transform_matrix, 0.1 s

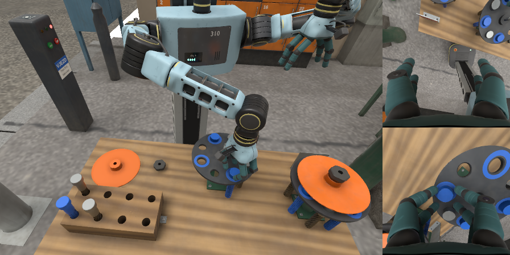R 528 14 932, 0 0 -100, -93 -36 0, 29, tips 19 -22 131, 19 22 131, -19 22 131, -19 -22 131. L 329 273 1162, 0 0 -100, 0 -100 0, 112, tips 19 66 131, 19 -66 131, -19 -66 131, -19 66 131. Base. Camera 845 -198 1441, -70 15 -69, 19 98 2
right matrix: 0.364 -0.931 0.001 0.528 -0.931 -0.364 0.001 0.014 -0.001 -0.001 -1.000 0.932; gripper: 0.029; thumb: 0.019 -0.022 0.131; index: 0.019 0.022 0.131; middle: -0.019 0.022 0.131; ring: -0.019 -0.022 0.131
left matrix: 1.000 0.000 -0.001 0.329 0.000 -1.000 -0.002 0.273 -0.001 0.002 -1.000 1.162; gripper: 0.112; thumb: 0.019 0.066 0.131; index: 0.019 -0.066 0.131; middle: -0.019 -0.066 0.131; ring: -0.019 0.066 0.131
base: 0.000 0.000 0.000

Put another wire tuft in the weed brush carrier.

right matrix: 0.376 -0.927 0.000 0.530 -0.927 -0.376 0.000 -0.028 0.000 0.000 -1.000 0.961; thumb: 0.018 -0.023 0.131; index: 0.019 0.022 0.132; ring: -0.019 -0.023 0.131
left matrix: 1.000 0.000 -0.001 0.329 0.000 -1.000 -0.001 0.273 -0.001 0.001 -1.000 1.162
